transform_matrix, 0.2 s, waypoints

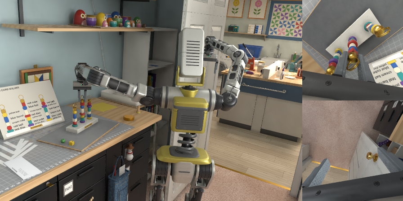R 471 -173 394, 0 0 -100, 0 100 0, 110. L 254 637 190, 0 0 -100, -26 97 0, 22. Base. Camera -1425 215 719, 96 -1 -29, 1 -100 7
right matrix: -1.000 0.001 0.001 0.471 0.001 1.000 0.001 -0.173 -0.001 0.001 -1.000 0.394; gripper: 0.110
left matrix: -0.966 -0.260 -0.003 0.254 -0.260 0.966 0.001 0.637 0.002 0.001 -1.000 0.190; gripper: 0.022
base: 0.000 0.000 0.000

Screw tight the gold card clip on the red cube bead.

right matrix: -1.000 0.001 0.000 0.471 0.001 1.000 0.000 -0.172 0.000 0.000 -1.000 0.394
left matrix: -0.977 0.215 -0.002 0.255 0.215 0.977 0.002 0.637 0.002 0.001 -1.000 0.190; gripper: 0.017
